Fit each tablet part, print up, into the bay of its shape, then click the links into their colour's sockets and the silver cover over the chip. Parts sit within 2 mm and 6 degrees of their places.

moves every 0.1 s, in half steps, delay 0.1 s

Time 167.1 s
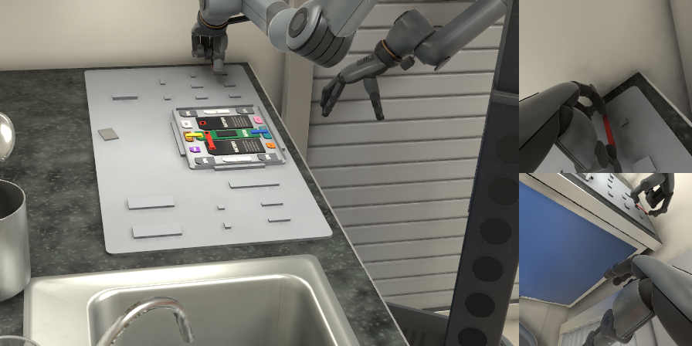C529 R563695682499600501401499514096t517487622i529606623m506607625r482607621e661604706 L486676684500600500528500404029t517485608i527423609m506456569r487460561e535619581

L498488387501498496500
L498496379501496496500
L498500377499496496500m500500497r500499498
L498502377499498494500
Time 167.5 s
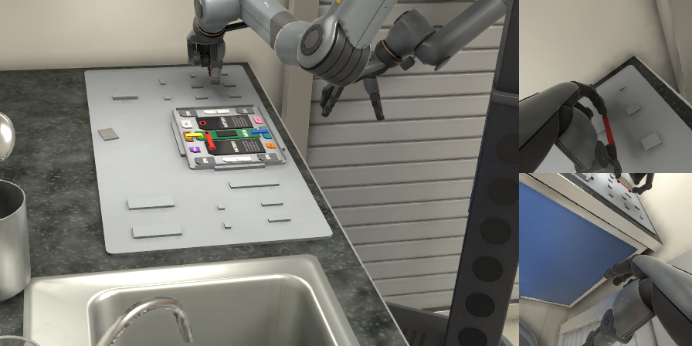C529 R563694682499600501401499514096t517487622i529606623m506607625r482607621e661604706 L486673659502600501531500405029t517485608i527423609m506456567r487460559e541617559

L498502377499498494500
L496502378501496496500m500499499r500499499
L496508387501496496500
L499514402499498496500
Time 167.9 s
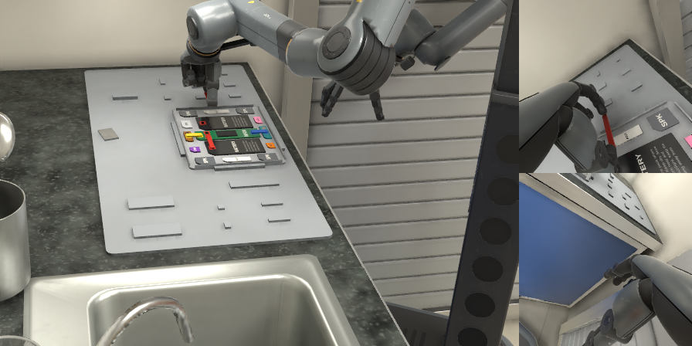C529 R563694682499600501401499514096t517487622i529606623m506607625r482607621e661604706 L486674632505600502533500406029t517485608i527423609m506456564r487458557e547609541

L499518428
L498520454
L498512479498498498500
L499504494
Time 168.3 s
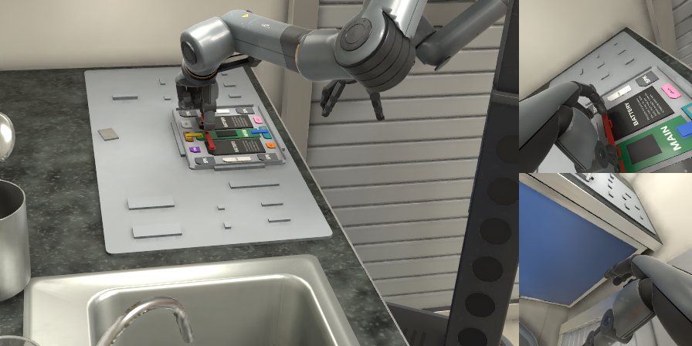C529 R563694682499600501401499514096t517487622i529606623m506607625r482607621e661604706 L485677618507600501534499406030t517485608i527423609m506455564r487458557e549605535

L500500500500500500500
hold
hold
L500504500500502498500
L500508500
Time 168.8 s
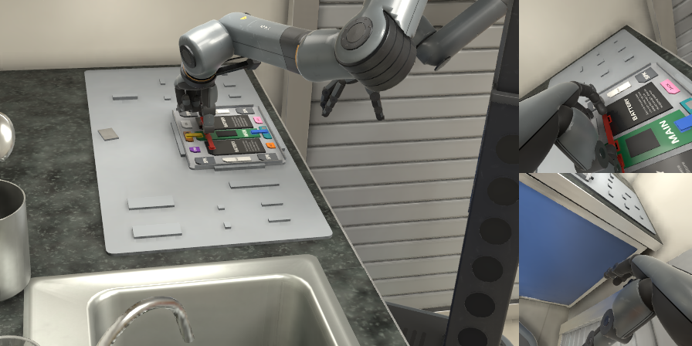C529 R563694682499600501401499514096t517487622i529606623m506607625r482607621e661604706 L485677618508600501534499406030t517485608i527423609m506455564r487458557e549605535

L500506500500502498500
L500504500
hold
L500502498
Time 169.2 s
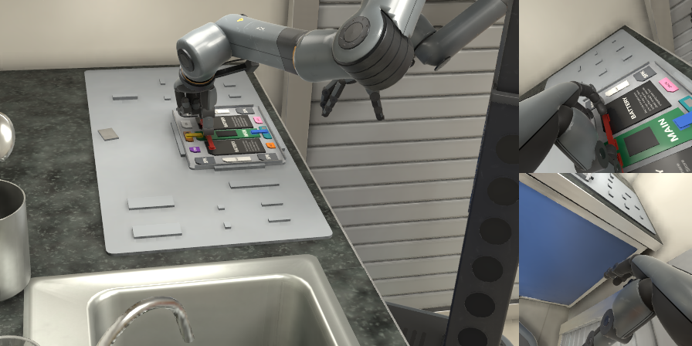C529 R563694682499600501401499514096t517487622i529606623m506607625r482607621e661604706 L486679618509600501533498406030t517485608i527423609m506455564r487458557e549605536

hold
hold
L502502500
L502502502
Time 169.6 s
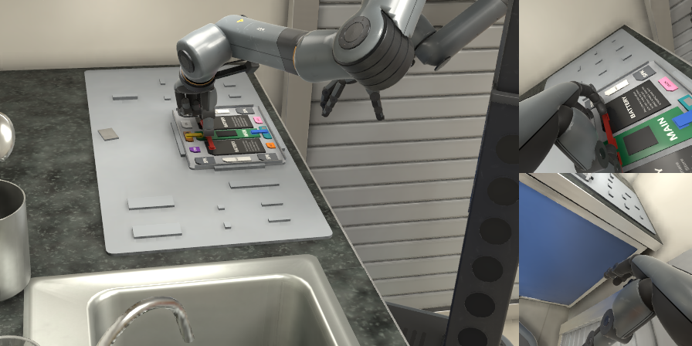C529 R563694682499600501401499514096t517487622i529606623m506607625r482607621e661604706 L486679618509600502533499406029t517485608i527422609m506455564r487458557e549605535

L500502502
hold
L500504500
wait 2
L500506500t500491498i499511497m500500501r500500501
L500510500t501484497i499517495
L500514500t501480496i498520493
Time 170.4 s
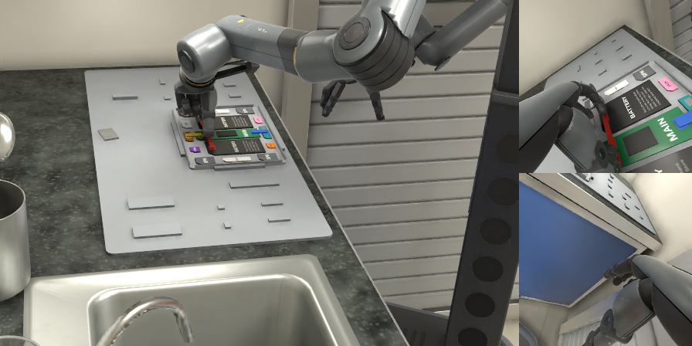C529 R563694682499600501401499514096t517487622i529606623m506607625r482607621e661604706 L486679618509600502533499406029t517485608i527422609m506455564r487458557e549606536

L500518498r500499500
L500524498t502480495m500500499r500499499
L500526498
L500528498
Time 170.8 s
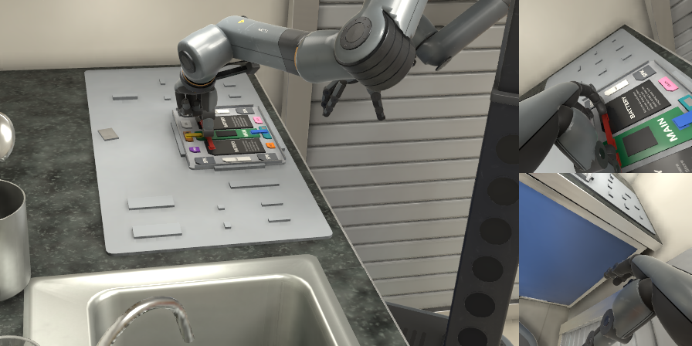C529 R563694682499600501401499514096t517487622i529606623m506607625r482607621e661604706 L486679618508600502533499406029t516485608i527422609m506455564r486457557e549606536

L500526498
L500516498
L500508498
L500506498
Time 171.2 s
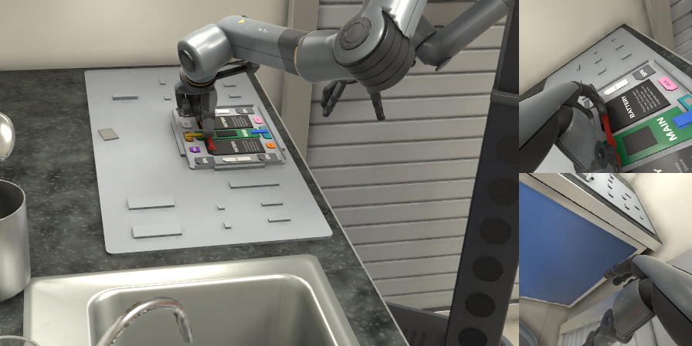C529 R563695682499600501401499514096t517487622i529606623m506607625r482607621e661604706 L486679618509600501533498406029t516484608i527422609m506455564r486457557e549606536

hold
L500506500
hold
Lt502485497i499516495
L500504500t501495499i500506498
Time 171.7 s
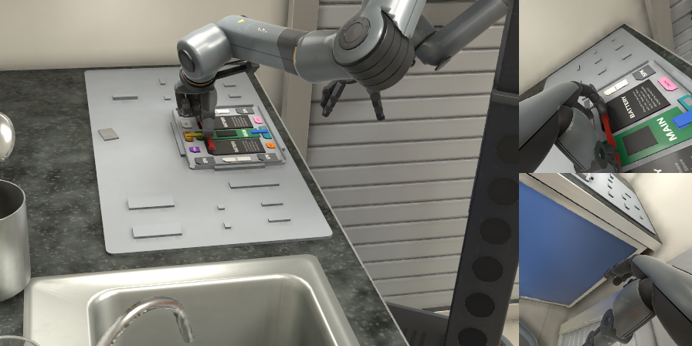C529 R563694682499600501401499514096t517487622i529606623m506607625r482607621e661604706 L486679618509600501533498406029t516484608i527422610m506455564r486457557e549606536

Lt500501500i500499501
L500502500i500498502
Lt500502501i500497504
L500498500t500502501
L500492500t500502501
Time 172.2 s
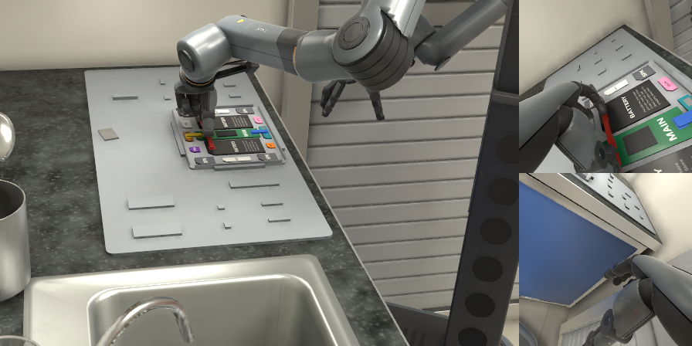C529 R563694682499600501401499514096t517487622i529606623m506607625r482607621e661604706 L486679618509600501533498406030t516485609i527422612m506455564r486457557e549605535

L500486500
L498480500t500502502m500501503r500501502
L500480500t501501501i500501498m500500506r500502506
L502480500m500500506r500503507
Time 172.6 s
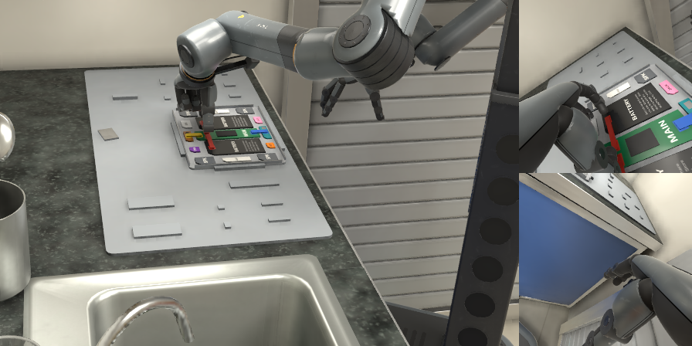C529 R563694682499600501401499514096t517487622i529606623m506607625r482607621e661604706 L485676618509600502533499406033t516487610i527419613m506456565r487458558e549604534

Lm500500506r500502506
L500496500m500500505r500500504
Lm500500504r500500503
hold
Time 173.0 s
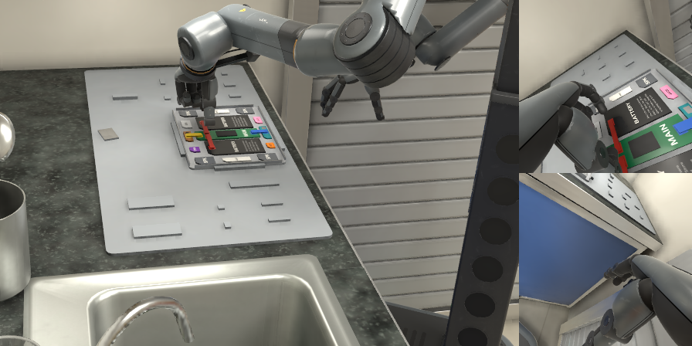C529 R563694682499600501401499514096t517487622i529606623m506607625r482607621e661604706 L486674618509600501533498406033t517488610i527421612m506456573r487460565e549603534

Lt500497497i500502497m500500502
L500498500500498502500t500491497i499508497m500500501
L500494500499494504500t500488498i499511498
L500496500499490506500t500497499i500502499
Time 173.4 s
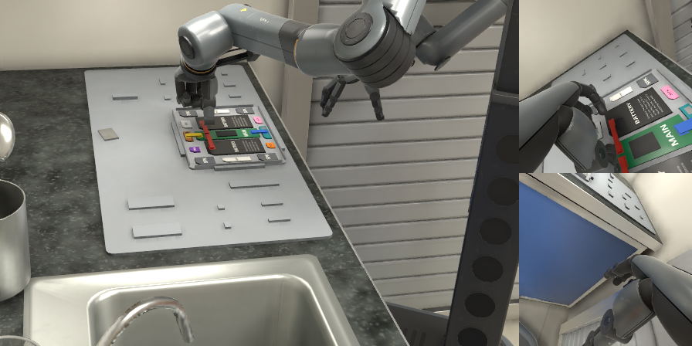C529 R563694682499600501401499514096t517487622i529606623m506607625r482607621e661604706 L486673618507600501535499406022t517480608i526428609m506456575r487460566e550604533

L502500500499488506500t501493499i500506498m500500498r500500498
L502504500498488508500t501500500i500503500m500501500r500500501
L502508500498488508500t500499500m500500501r500500501
L500510500499492506500t500499500m500500501
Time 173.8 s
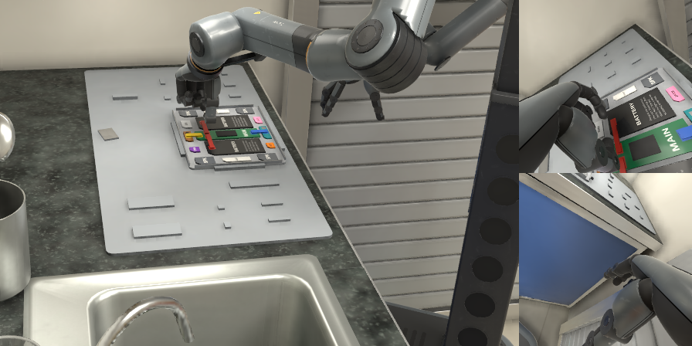C529 R563694682499600501401499514096t517487622i529606623m506607625r482607621e661604706 L486673618503600501542500409016t518476607i526432608m506456574r487460566e553605534

L500512500499494504500t500497499i500504499m500500499r500500499
L500508500t500490497i499510496m500500497r500500497
Lt499500500i500501500m500500501r500499500
Lt499501501i500497502m500500501r500500501
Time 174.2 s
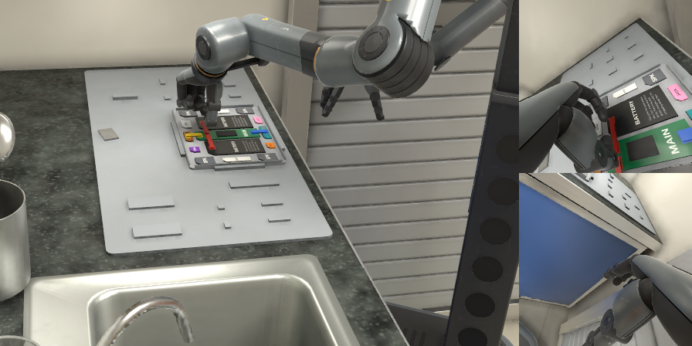C529 R563694682499600501401499514096t517487622i529606623m506607625r482607621e661604706 L486675618500600500546500411007t517471606i525439606m506456573r487460565e556607535

Lt500504502
L500502500i500497501
L500510500
L500518500
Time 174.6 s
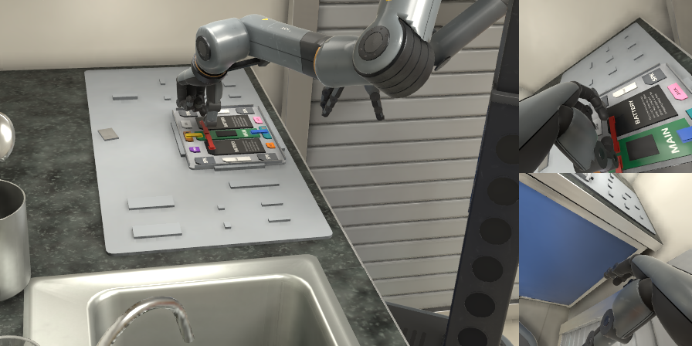C529 R563694682499600501401499514096t517487622i529606623m506607625r482607621e661604706 L486676618500600500546500411013t517475608i526433609m506456575r487460567e556608535

L500518500
L500514500498500500500
L500514500
L500514502
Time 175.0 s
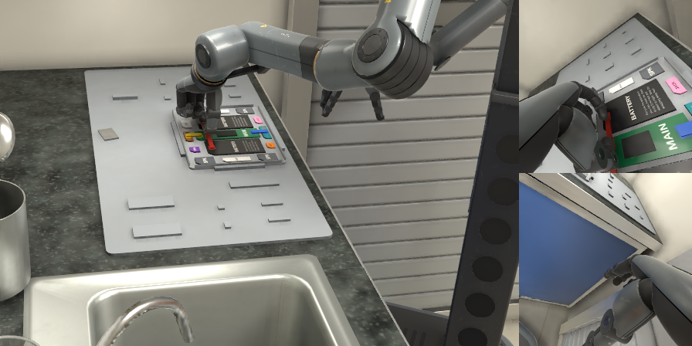C529 R563694682499600501401499514096t517487622i529606623m506607625r482607621e661604706 L485679618500600500546500411013t517475607i526433608m506456575r487460567e556609536

L502520500
L502524500
L500524498
L500522498i500499502
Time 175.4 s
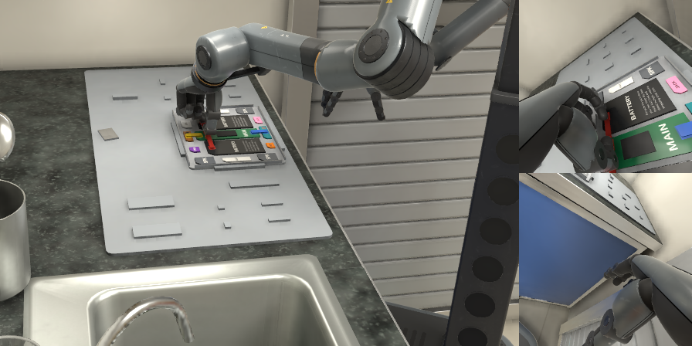C529 R563694682499600501401499514096t517487622i529606623m506607625r482607621e661604706 L485680618500600500546500411013t517474606i526434607m506456575r487460567e556609536

L502508498t500500502
L502492498i500498503
L502472498
L500458500i500499501
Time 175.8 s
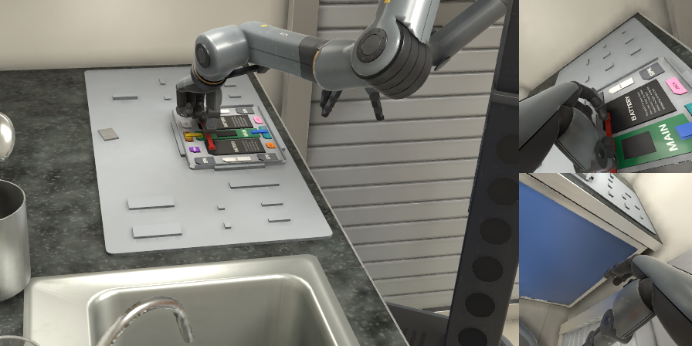C529 R562695682499600501401499514096t517487622i529606623m506607625r482607621e661604706 L485677618501600499546499411013t517474608i526432610m506456575r487460567e556608535

L502470500i500500499
Li500501499
L500498500t500500499
hold
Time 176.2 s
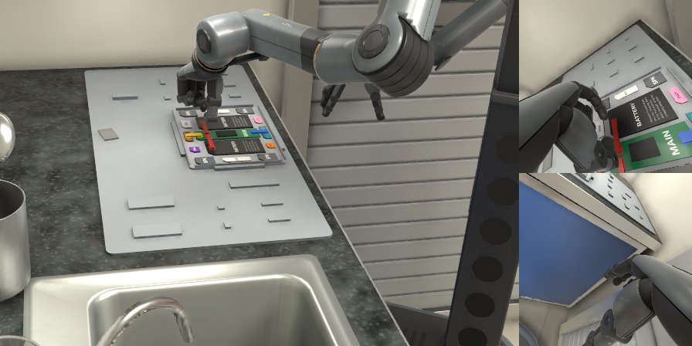C529 R563694682499600501401499514096t517487622i529606623m506607625r482607621e661604706 L486673618500600499546499411013t517474608i526433609m506456575r487460567e556607534

L498500500500498500500t500503500i500498500
L490496498500488500500t500507501i501494500
L477492495500474500500
L459494491500454500500t500504500
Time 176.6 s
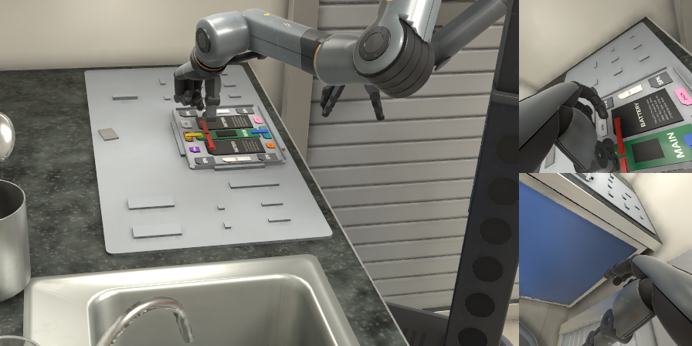C529 R563694682499600501401499514096t517487622i529606623m506607625r482607621e661604706 L483672618501600500554499416021t517480608i526428609m506456575r487460567e557609536

L443498488500434500500t500501499e536556559
L432500485500422502500e534562581
L428500484500416502500
L426500484500414502500
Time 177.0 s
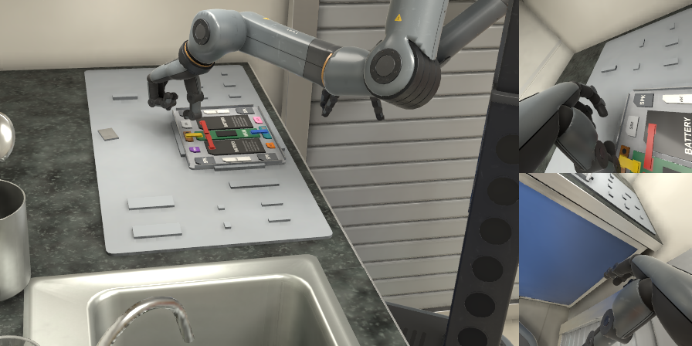C529 R563694682499600501401499514096t517487622i529606623m506607625r482607621e661604706 L469672614501600500590499457022t517481608i526427609m506456575r487460567e563621552

L426500484498414502500
L426500484498414502500
L428502484498416502500e447508591
L434508486498422500500e429492562
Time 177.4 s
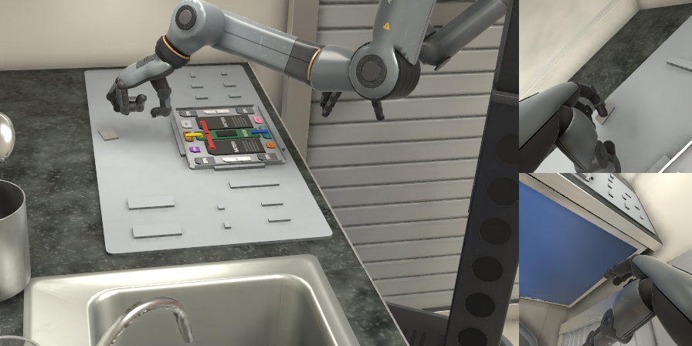C529 R563694682499600501401499514096t517487622i529606623m506607625r482607621e661604706 L453672611501600500598499520023t517481608i526427609m506456575r487460567e556626573

L441516487498430502500e424482541
L455518490498448502500e437480525
L471516494500468502500e459484520
L486508497500484502500e481492512
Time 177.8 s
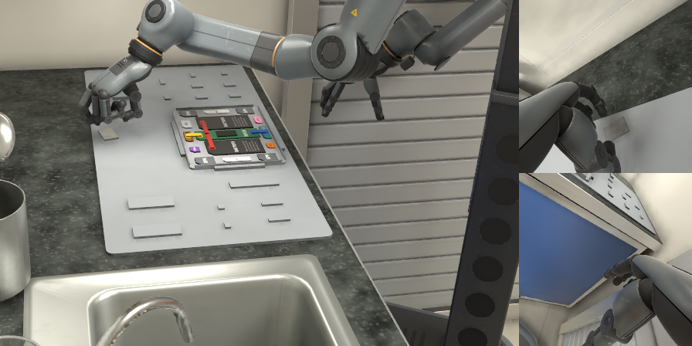C529 R563694682499600501401499514096t517487622i529606623m506607625r482607621e661604706 L443676608501600500582499557023t517481608i526427609m506456575r487460567e543622580

hold
hold
hold
L500516498t500497500i500503500
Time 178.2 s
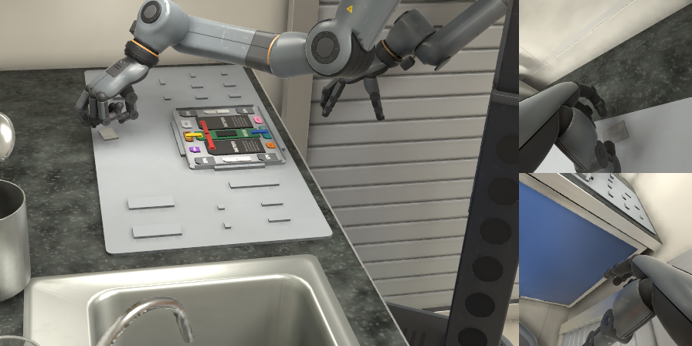C529 R563694682499600501401499514096t517487622i529606623m506607625r482607621e661604706 L443676608500600499581500559023t517481608i526427609m506456575r487460567e542622580

L498530498t500495500i500505500
L500526500i500505500
L500514502i500505500
Lt500498500i500505500
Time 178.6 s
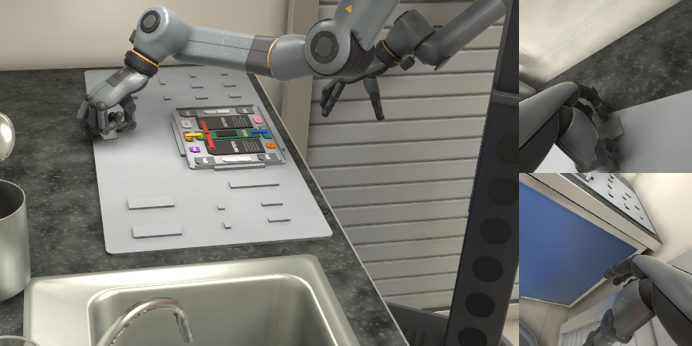C529 R563694682499600501401499514096t517487622i529606623m506607625r482607621e661604706 L442681608500600499581500559015t517476608i526432609m506456575r487460567e542622581

Li500505500
Lt500498500i500506500
Lt500497500i500506500
Lt500501500i500501499
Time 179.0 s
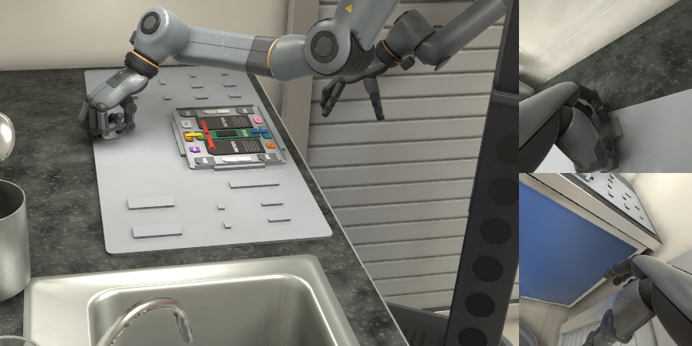C529 R563694682499600501401499514096t517487622i529606623m506607625r482607621e661604706 L442681608500600499581500559011t517475608i525438610m506456575r487460567e542622581

Lt500498499i500502498m500500499r500500499
L502498500t501495498i500504497m500500497r500500497
L502490500500502498500
L512482501500514498500t500495498i499506498m500500497r500500497
L528474502500528500500m500500497r500500497
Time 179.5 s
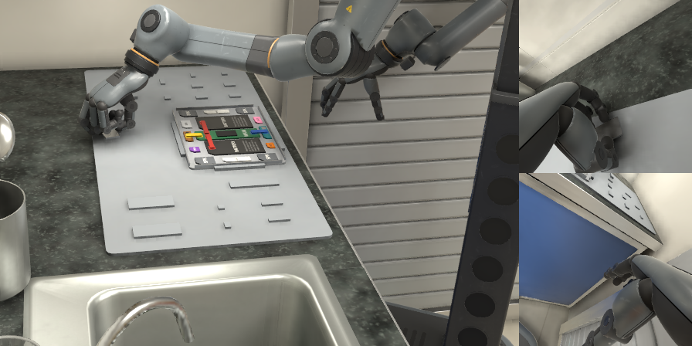C529 R563695682499600501401499514096t517487622i529606623m506607625r482607621e661604706 L444679608501600500583499555011t517474608i525437609m506456572r487460564e543622580

L551472503500550500500m500500497r500500497
L569474505500568500500m500500497r500500497e566508412
L583482506502580500500e568494396
L590490507502588498500m500500497r500499497e559478390
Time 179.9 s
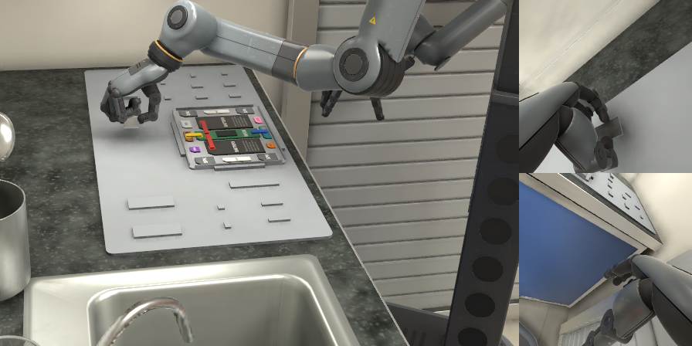C529 R563695682499600501401499514096t517487622i529606623m506607625r482607621e661604706 L458674610501600499599499511010t517473608i525437610m506456568r487460560e557624562

L590496507503590497500e543462389
L590500509503590497500e524446391
L592500510503590497500m500500497r500499498e503428392
L590500507503590497500
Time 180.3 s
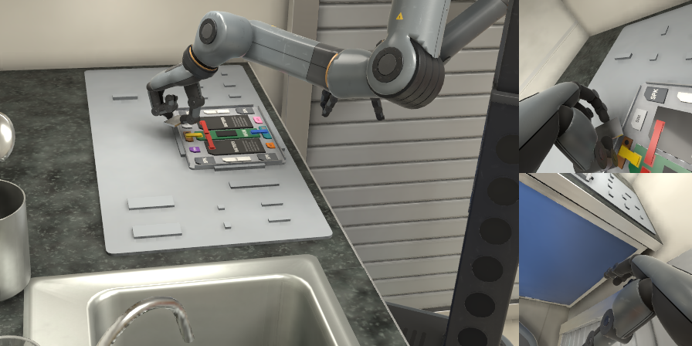C529 R563694682499600501401499514096t517487622i529606623m506607625r482607621e661604706 L478673612502600499584498446010t517473608i525437610m506456565r487459558e563613539

L585508506505582497500
L572516506505572497500
L553518503502554498500
L533518501500534498500
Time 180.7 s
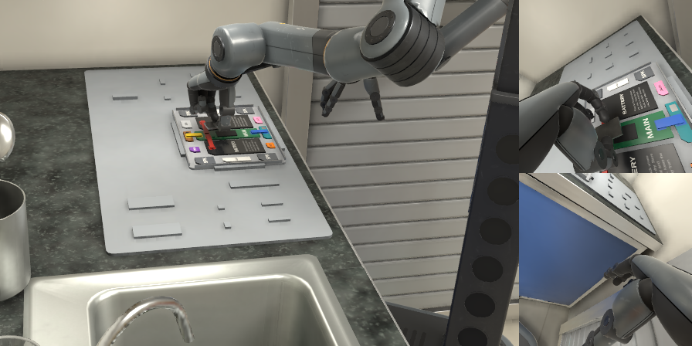C529 R563694682499600501401499514096t517487622i529606623m506607625r482607621e661604706 L494676613502600500544499410010t517473608i525437610m506456564r487458556e555597526

L515512499500516498500
hold
hold
L500500500500500498500
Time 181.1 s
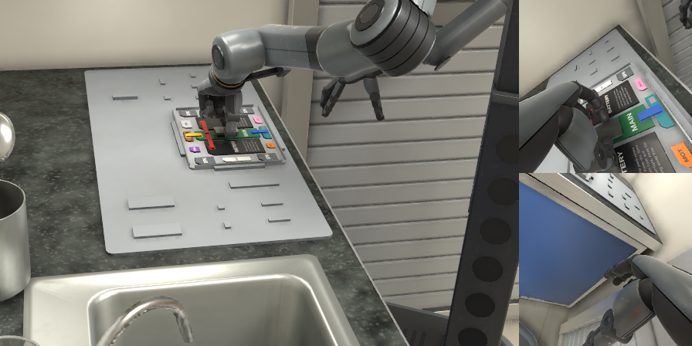C529 R563694682499600501401499514096t517487622i529606623m506607625r482607621e661604706 L496677613503600500538499407010t517473608i525437610m506456564r487458556e553595525

hold
hold
L500502502504500501500
L498506502508500502500
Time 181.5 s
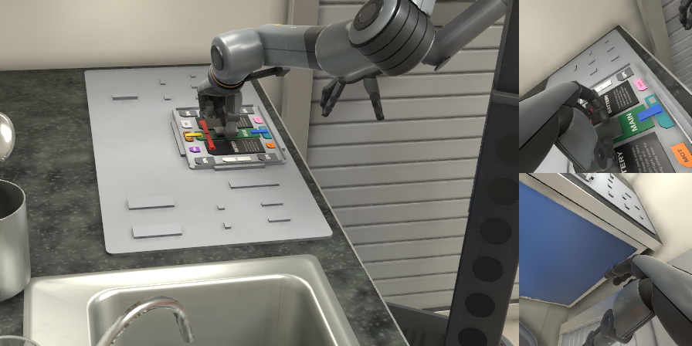C529 R563695682499600501401499514096t517487622i529606623m506607625r482607621e661604706 L496678613504600501538500407010t517473608i525437610m506456564r487458556e553595525

L498508502
hold
L500502500
hold
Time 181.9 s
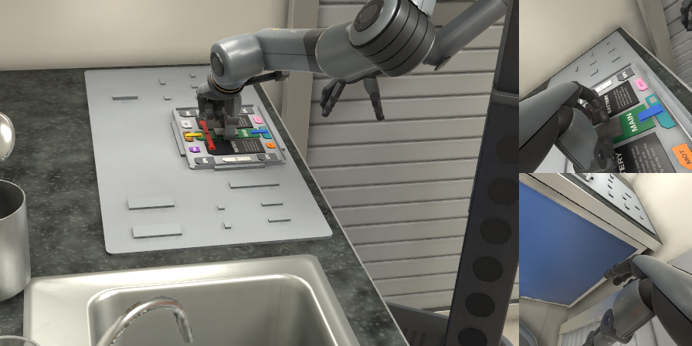C529 R563694682499600501401499514096t517487622i529606623m506607625r482607621e661604706 L496679613503600503538502407010t517473608i525437610m506456564r487458556e553596526

hold
L502502498
L502502500
L502502502
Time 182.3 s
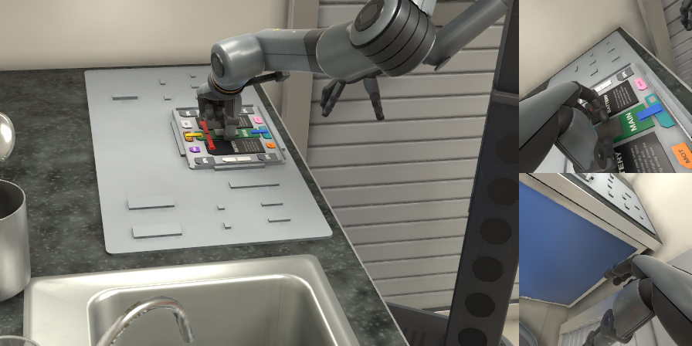C529 R563694682499600501401499514096t517487622i529606623m506607625r482607621e661604706 L496679613503600503538502407010t517473608i525437610m506456564r487458556e553596525

hold
L500504500
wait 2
L500508500t502492497i499511494m500499501r500500501
L500512500t503485494i499517490m500499502
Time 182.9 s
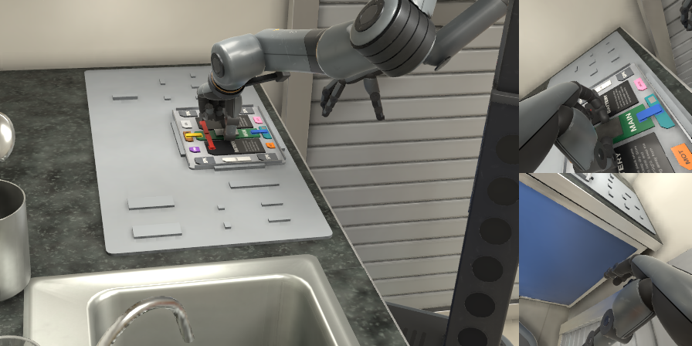C529 R563694682499600501401499514096t517487622i529606623m506607625r482607621e661604706 L496679613503600503538502407010t517473608i525437610m506456564r487458556e553596526

L500516498t504482492i499520488m500499501
L500520498t504481492r500499500
L500524498m500500499
L500526498t503481492r500499499
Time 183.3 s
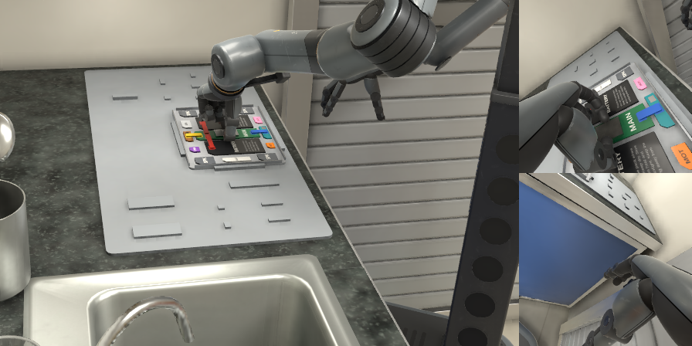C529 R563694682499600501401499514096t517487622i529606623m506607625r482607621e661604706 L496679613503600504538502407011t517473608i525437609m506455565r487458557e553596526

hold
L500524498
L500516498
L500506498
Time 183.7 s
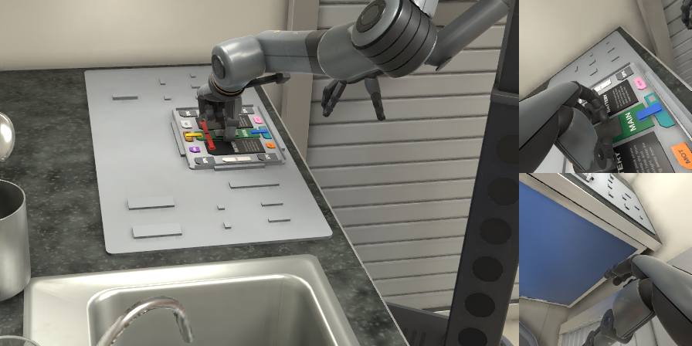C529 R563694682499600501401499514096t517487622i529606623m506607625r482607621e661604706 L496679613502600504538503407011t517474607i525437609m506455564r486457556e553596526

hold
L500506500
hold
hold
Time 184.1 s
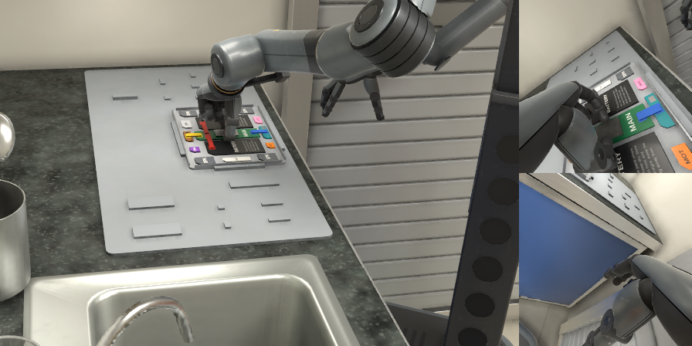C529 R563694682499600501401499514096t517487622i529606623m506607625r482607621e661604706 L496679613503600503538502407011t517474608i525437610m506455564r486457556e553596526

L500504500t502485494i499515492
L500502500t501495499i500505498
Lt500501500i500499500
L500502500t500502500
L500498500t500503500i500498500
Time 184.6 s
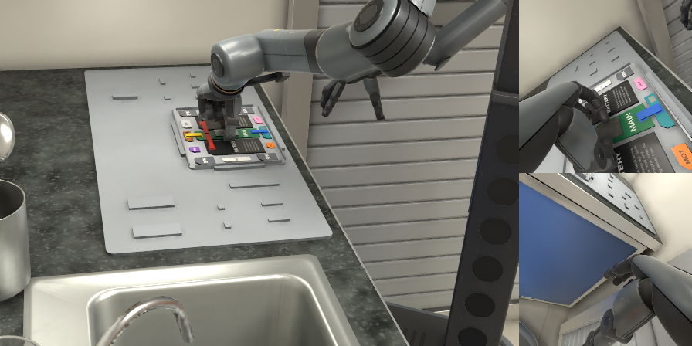C529 R563694682499600501401499514096t517487622i529606623m506607625r482607621e661604706 L496679613503600503538502407012t517474608i525437610m506455564r486457556e553596526

L500490498t500503500i500497500
L503478488500494500500t500506500i501492500m500501503r500501502
L507466475498484500500m500500506r500501505
L514444456498472502500t501502500m500501507r500501505
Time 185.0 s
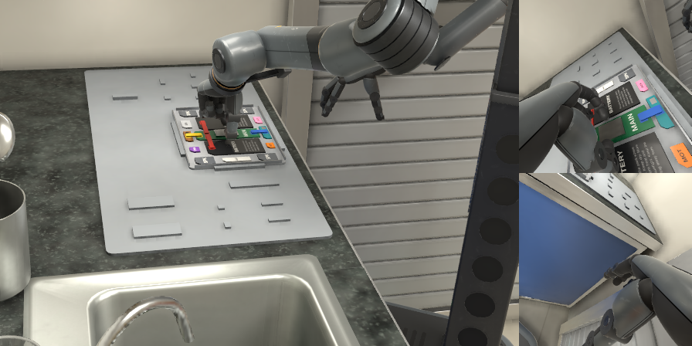C529 R563694682499600501401499514096t517487622i529606623m506607625r482607621e661604706 L496675611503600503543501410021t516480608i526430610m506456567r487458558e556593523

L519424443496462501500i500498499m500500506r500501505
L521418439496460501500m500500505r500501505
L519422441495462503500r500501504
L514442454495470503500m500500502r500501503
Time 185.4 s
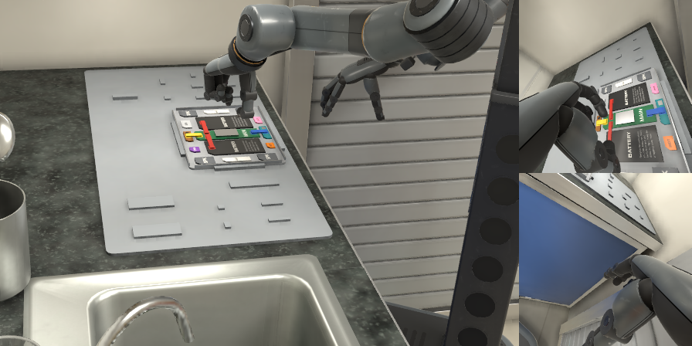C529 R563694682499600501401499514096t517487622i529606623m506607625r482607621e661604706 L501658598501600501567500426021t517480608i526428609m506456574r487459565e573584516

L508464471498480502500
L503482486r500500501
hold
hold
